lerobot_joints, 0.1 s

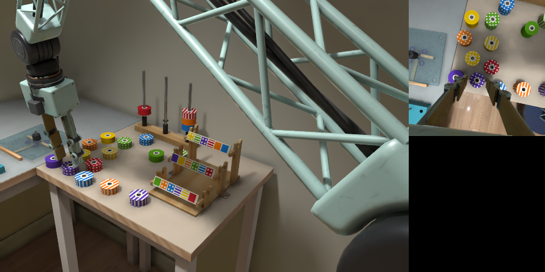R joints 15 58 82 -13 39 79, 913 -282 59, 0 -14 -99, -100 -10 1, 61. Torso joints 182. Base. Camera 100 252 596, 48 -76 -44, -83 -56 7
{"j1.pos": 14.8, "j2.pos": 57.5, "j3.pos": 81.8, "j4.pos": -12.7, "j5.pos": 39.0, "j6.pos": 79.4, "grip.pos": 34, "t1.pos": 182.2, "forward.pos": 0.0, "left.pos": 0.0, "turn_left.pos": 0.0}

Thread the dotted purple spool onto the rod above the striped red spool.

{"j1.pos": 15.0, "j2.pos": 57.4, "j3.pos": 82.2, "j4.pos": -12.1, "j5.pos": 38.4, "j6.pos": 78.8, "grip.pos": 34, "t1.pos": 182.2, "forward.pos": 0.0, "left.pos": -0.1, "turn_left.pos": 0.0}
